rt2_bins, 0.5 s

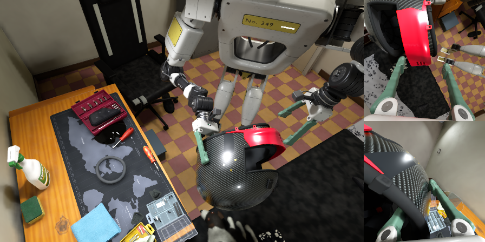R 639 -96 299, 94 33 -9, 33 -79 51, 28. L 480 136 393, 4 -28 -96, -99 -16 1, 106. Camera 1027 -121 1022, -59 -13 -80, -28 96 4

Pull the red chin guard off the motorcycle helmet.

0 132 111 128 128 128 128 255 119 135 80 92 130 183 36
